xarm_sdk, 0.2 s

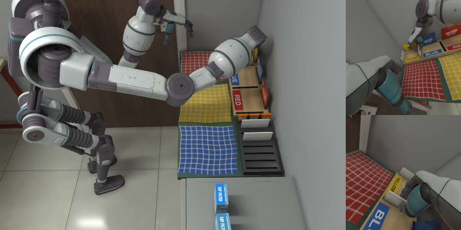R 941 -198 76, 1 0 -100, 43 90 0, 13, tips 21 41 152, 30 74 154, 6 75 154. L 654 -28 202, 0 0 -100, -100 0 0, 119, tips 21 14 152, 30 -130 154, 6 -130 154. Base. Camera 192 -1179 1125, 20 59 -78, 91 -41 -8
right.set_servo_cartesian([940.6, -198.2, 75.9, 179.7, 0.3, 154.3])
right.set_gripper_position(92)
right.move_thumb(21.2, 41.0, 152.5)
right.move_index(30.1, 74.0, 154.2)
right.move_middle(5.9, 74.6, 154.2)
left.set_servo_cartesian([654.3, -28.1, 202.3, 180.0, 0.0, -90.0])
left.set_gripper_position(850)
left.move_thumb(21.4, 13.6, 151.9)
left.move_index(29.9, -129.6, 153.6)
left.move_middle(5.8, -130.2, 154.5)
base.move(0.0, 0.0, 0.0)

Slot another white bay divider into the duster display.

right.set_servo_cartesian([940.6, -198.2, 76.0, 179.7, 0.3, 154.3])
right.set_gripper_position(97)
right.move_thumb(21.3, 40.7, 152.5)
right.move_index(30.1, 75.2, 154.2)
left.set_servo_cartesian([654.3, -28.1, 202.2, 180.0, 0.0, -90.0])
